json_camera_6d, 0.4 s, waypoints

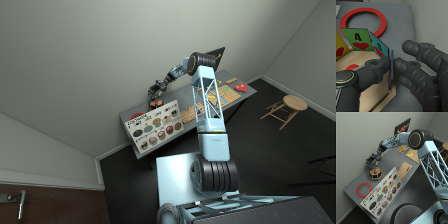R -148 -156 1089, -70 67 24, -50 -70 52, 0, tips 0 -13 176, 30 24 178, 0 10 177, -30 23 178. Camera 917, 0 -59 -81
{"arm": {"position": [-0.148, -0.156, 1.089], "rotation": [-0.514, -0.243, -0.823, -0.497, -0.697, 0.517], "gripper": 0.000, "thumb": [0.000, -0.013, 0.176], "index": [0.030, 0.024, 0.178], "middle": [0.000, 0.010, 0.177], "ring": [-0.030, 0.023, 0.178]}}

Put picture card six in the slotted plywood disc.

{"arm": {"position": [-0.149, -0.156, 1.089], "rotation": [-0.514, -0.243, -0.823, -0.497, -0.697, 0.517], "gripper": 0.009, "thumb": [0.000, -0.020, 0.176], "index": [0.030, 0.030, 0.178], "middle": [0.000, 0.018, 0.177], "ring": [-0.030, 0.030, 0.178]}}
